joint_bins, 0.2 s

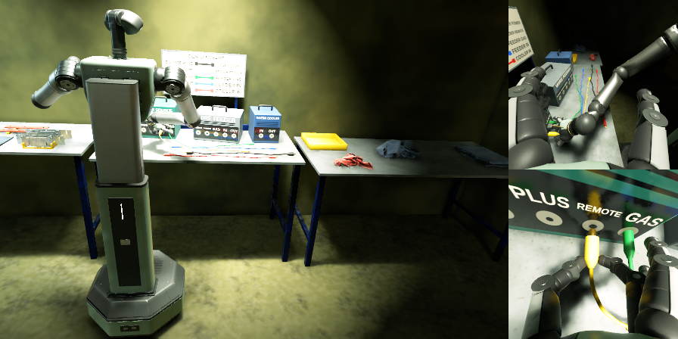R joints 39 18 -68 84 5 -77 141, 664 -72 915, 67 -20 -72, 3 -96 29, 15, tips 0 -19 144, 23 77 146, 0 13 146, -23 77 146. L joints 43 44 -19 111 -66 33 148, 489 63 1319, -5 -99 -15, -100 6 -6, 126, tips 0 76 145, 23 -74 147, 0 -74 147, -23 -74 147. Torso joints 866. Base. Camera -1596 -407 1669, 90 -14 -41, -12 -99 7

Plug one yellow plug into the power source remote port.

128 127 130 125 127 130 127 1 128 128 128 128 128 128 128 128 128 128 128 128 128 128 128 128 128 128 128 255 128 128 128 128 128 128 128 128 128 128 128 128 128 128 128 128
